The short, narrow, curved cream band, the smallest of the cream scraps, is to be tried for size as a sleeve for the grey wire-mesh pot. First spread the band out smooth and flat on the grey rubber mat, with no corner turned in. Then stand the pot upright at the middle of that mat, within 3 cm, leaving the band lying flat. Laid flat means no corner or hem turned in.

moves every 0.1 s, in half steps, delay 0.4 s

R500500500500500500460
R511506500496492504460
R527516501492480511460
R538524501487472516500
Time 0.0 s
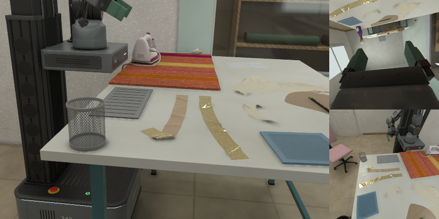C520 R469512504586551500502497600094e422434571

R541526501485470516500
R540524499485470516460
R540524499482470516460
R540524499483470514467
R540524499483470514500
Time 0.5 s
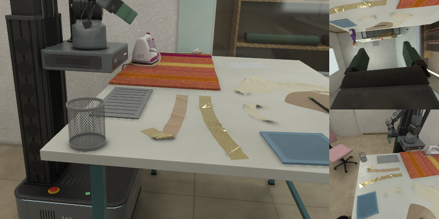C520 R477516504579560510484505599077e425435566

R540524497482470513500
R540524497482470513500
R541524498480470512500
R541524498480472512500
R538524498480472512500
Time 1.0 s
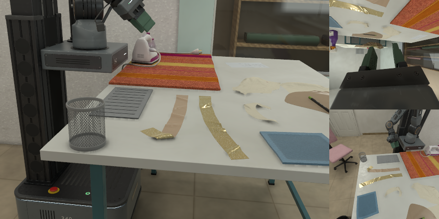C520 R488523504565573520455516588035e432438559

R540524497480470512500
R541524495479470510500
R541524498480470509500
R541524498480470509500
R542524497479470507500
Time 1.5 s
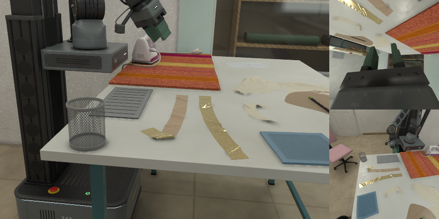C520 R499530503550584522430524567035e440442555

R544526495479472507500
R542526494477470509500
R542524494477470509500
R544524495479470507500
R544524495479472505500
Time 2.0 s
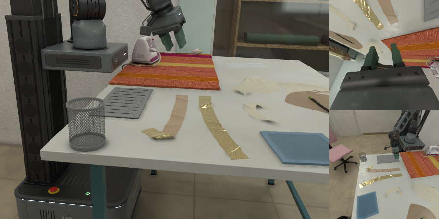C520 R510536502537591517413528540035e449447551

R545526494477472506500
R545524494477470506500
R545524494477470506500
R545526494477470506500
R547526495479470505500
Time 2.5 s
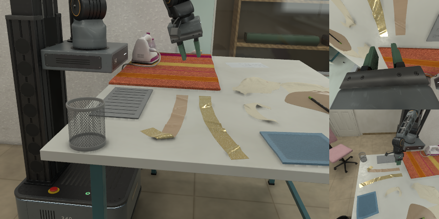C520 R522543500527596506404526508035e459453550

R548526494479470505500
R548524494477472503500
R548524494477472503500
R548526494476470505500
R551526494476470505500
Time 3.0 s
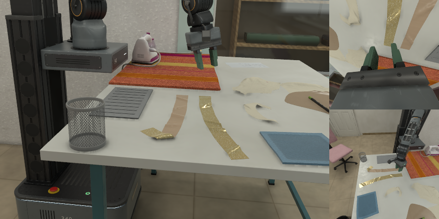C520 R535550498521597493405519475035e468461550

R551524494477472503500
R552526492477472500500
R558530492477472500500
R561530492482478499500
R561530495489488494500
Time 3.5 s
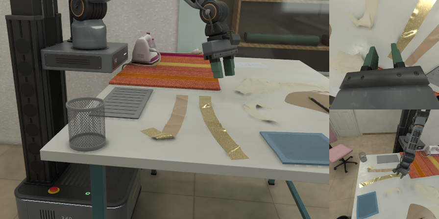C520 R549557496521595478415506447035e477471550

R542520497494496494500
R518508498499498496500
R503500500
hold
R500500500500500500488
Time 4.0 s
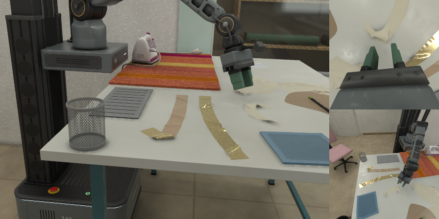C520 R564565494527591469425499433035e485484551

R503502494
R510508484500502500500
R515514476499502499500
R519518471499502499500
R518520473499502499500
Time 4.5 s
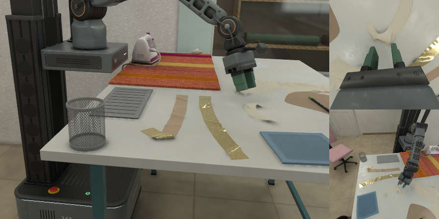C520 R565565494528591469426500433035e485485550

R514522477499502499500
R508522486
R503522494
R501516499
hold
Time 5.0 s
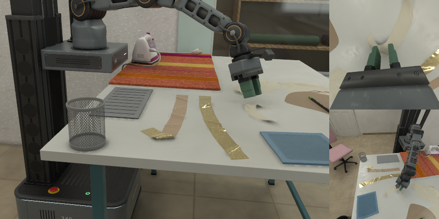C520 R569569487528590467424500435023e487500547

hold
hold
hold
R500502500
R500506500
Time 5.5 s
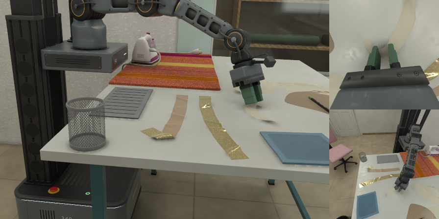C520 R569573486529590467424500435023e487504547

R500510500
R500510500
R500510500
R500510500
R500512500
R500500500500500500497
R500500500500500500509
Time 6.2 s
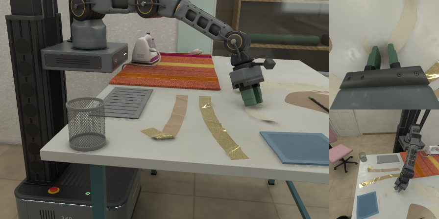C520 R569575486529590467424500435023e487506547

R500500500500500500490
hold
R500500500500500500505
hold
hold
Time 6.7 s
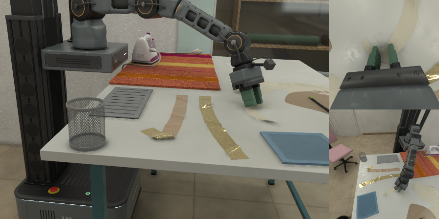C520 R570575486529590467424500435023e487505547

R500500500500500500492
R500500500500500500490
R500500500500500500490
R500500500500500500490
hold
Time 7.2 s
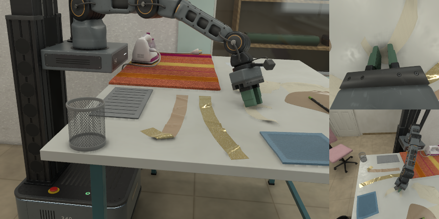C520 R570575486529590467424500435025e487505547

R500500500500500500492
R500500500500500500493
R500500500500500500493
R500500500500500500493
hold
hold
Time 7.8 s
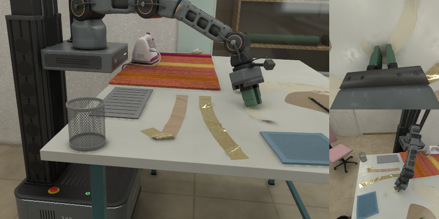C520 R570575486529590467424500435015e487505547

hold
hold
R500500500500500500495
hold
hold
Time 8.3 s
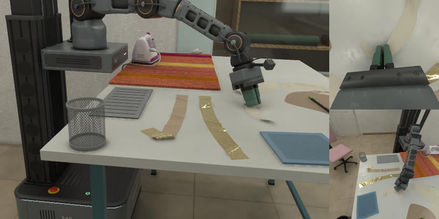C520 R570575486529590467424500435003e487505547

hold
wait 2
R479492507507490507500
R458482512513480513500
R452474509514474514500
R455478506514470514500
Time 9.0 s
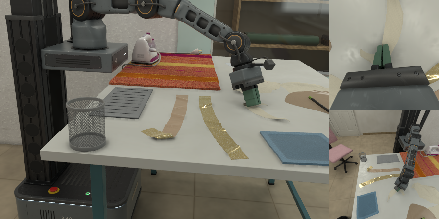C520 R570575486529590467424500435001e487505547

R458482501512468514500
R459482496512468514500
R459484493509468514500
R460486492507466513500
R456492491503466508500
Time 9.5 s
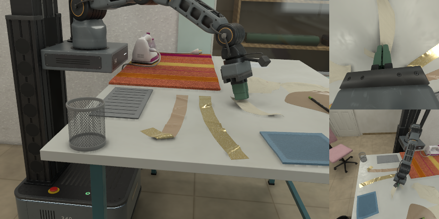C520 R558570488523596484443500418001e483493544

R457498489500468503500
R472498492500480500500
hold
hold
hold
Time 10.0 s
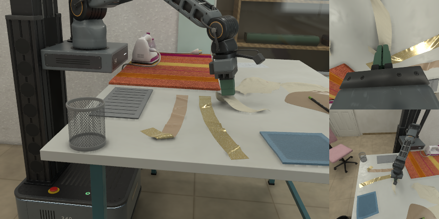C520 R546567486517598495471500404001e478487540

hold
R482482496500492500500
R460466492500484500500
R439470488499476499500
R426488487500470500500
R418498484500468500500
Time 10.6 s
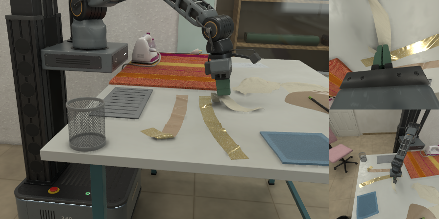C520 R545567486517598496474500403001e477485540

R415500484500470500500
R416498483500472500500
R416496483500474500500
R416494483500478500500
R415492484499482501500
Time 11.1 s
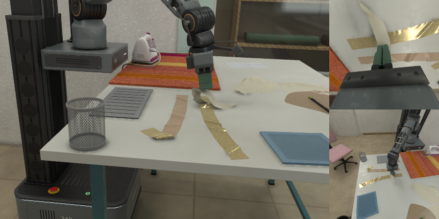C520 R526562482518598500499500400001e466472537

R415490487499490501500
R414492491
R415496498500508500500
R418498507500520500500
R431498517500530500500
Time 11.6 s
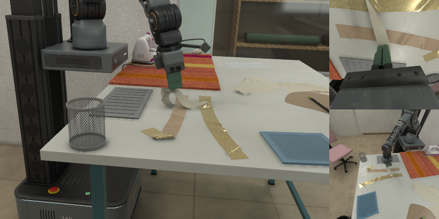C520 R503561478518598503520500402001e455464535

R447500523501534501500
R462500530501534501500
R472500531500534500500
R479500533500534500500
R485500533501534501500
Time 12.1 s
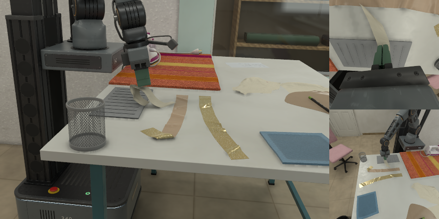C520 R482560480519598500504500400001e445455538

R488500533501532501500
R491498533500532500500
R493498533500534500500
R495500534500534500500
R495500537500534500500
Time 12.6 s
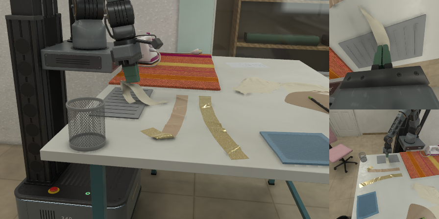C520 R475560488518598495472500404001e442449544

R495500540500534500500
R495500545500534500500
R495500545500532500500
R496500538501524501500
R496500530501516501500
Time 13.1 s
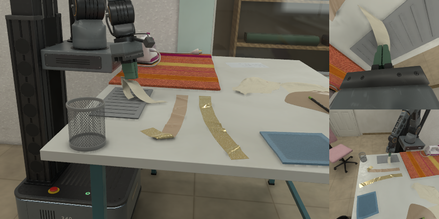C520 R473560498516598489443500418001e441444551

R499500516
R500500506
hold
hold
hold
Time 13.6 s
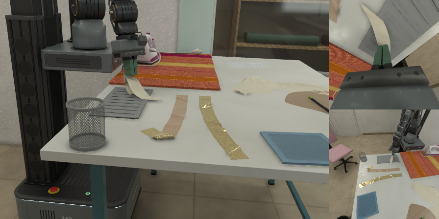C520 R472560508512598486426500433001e441441557

hold
hold
hold
hold
hold
hold
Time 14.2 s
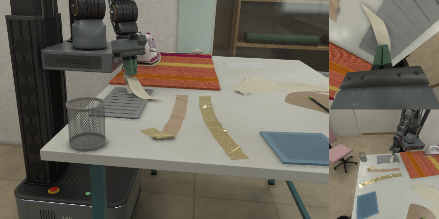C520 R472560508512598486426500433001e441441557

hold
R501494501510504504500
R504490501517506508500
R507488501521506510500
R506488503521506510500
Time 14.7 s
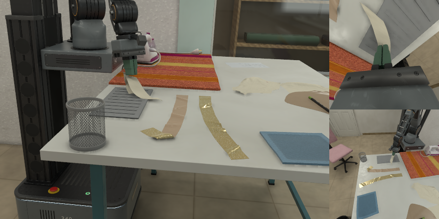C520 R472560508512598486426500433001e441441557

R506488503521506510500
R506490503519506510500
R501494501513504507500
R500498500
hold
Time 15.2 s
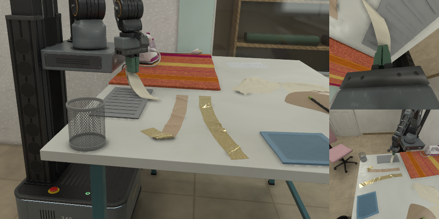C520 R474556509503600504422505438001e443443554

hold
hold
hold
hold
hold
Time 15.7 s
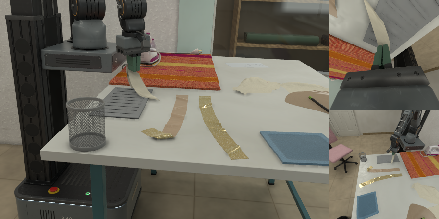C520 R474556509500600510421506439001e444444553

hold
R518482484501504496500
R538464470504510493500
R543458464504512493500
R543458464504510493500
R543458464503510491500
